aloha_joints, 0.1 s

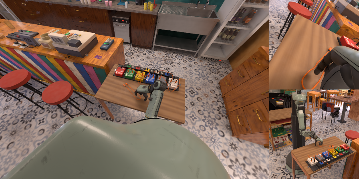R joints -17 10 110 39 -109 -57, 439 245 33, -8 -1 -100, -4 100 0, 52, tips 19 8 149, 20 105 150, 8 53 89, -13 48 80. Torso joints 625. Base. Head 38 57. Camera 86 43 772, 44 34 -83, 61 -79 0
[-0.299, 0.172, 1.917, 0.682, -1.897, -0.997, 0.45, 0.019, 0.008, 0.149, 0.020, 0.105, 0.150, 0.008, 0.053, 0.089, -0.013, 0.048, 0.080, 0.625, 0.000, 0.000, 0.000, 0.655, 0.988]

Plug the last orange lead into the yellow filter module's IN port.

[-0.298, 0.176, 1.923, 0.685, -1.906, -0.990, 0.45, 0.019, 0.008, 0.149, 0.020, 0.105, 0.150, 0.008, 0.053, 0.090, -0.013, 0.048, 0.080, 0.625, 0.000, 0.000, 0.000, 0.653, 0.988]
